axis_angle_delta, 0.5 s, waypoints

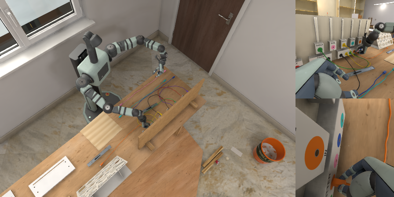R 704 -144 56, 81 33 -48, -33 -42 -85, 0, tips 6 33 102, 13 50 106, 5 38 52, -8 36 47. L 506 281 202, -40 -68 -62, -86 51 0, 15, tips 13 -20 104, 12 -59 105, 5 -37 62, -8 -34 55. Base. Camera 955 -821 1892, -20 44 -88, 87 49 5

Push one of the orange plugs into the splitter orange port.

right position: -0.2 -0.2 0.3; rotation: 0.10 -0.95 -0.28 0.8; gripper: 0.0; thumb: 0.0 -0.1 0.0; index: 0.0 0.1 0.0; middle: 0.0 0.0 0.1; ring: 0.0 0.0 0.0
left position: 0.2 0.0 -0.1; rotation: 0.67 0.74 -0.11 0.1; gripper: 1.5; thumb: 0.0 0.0 0.1; index: 0.0 0.0 0.0; middle: 0.0 0.0 0.0; ring: 0.0 0.0 0.0
base: 0.0 0.0 0.0
